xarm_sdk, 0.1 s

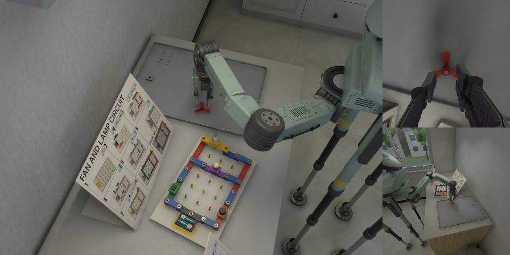R 674 0 67, 0 1 -100, -95 -31 0, 30. Base. Camera 485 939 1227, 14 -56 -82, -96 -28 3
arm.set_servo_cartesian([674.1, 0.0, 66.7, 179.9, 0.5, -72.2])
arm.set_gripper_position(216)
base.move(0.0, 0.0, 0.0)

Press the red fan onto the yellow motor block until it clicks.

arm.set_servo_cartesian([674.6, 0.3, 65.2, 179.9, 0.2, -72.2])
base.move(0.2, 0.1, 0.0)
